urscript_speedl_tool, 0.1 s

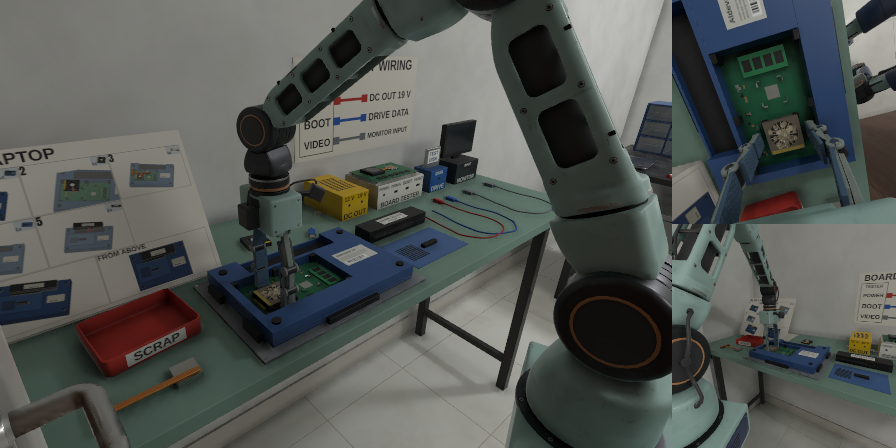R -99 404 613, 0 100 0, 65 0 -76, 72. Base. Camera 440, 1 42 91, 100 -3 0

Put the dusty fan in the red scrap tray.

speedl(in_tool([0.000, 0.000, 0.000, 0.00, 0.00, 0.00]), a=5)
rq_move(196)
set_base([0.000, 0.000, 0.00])
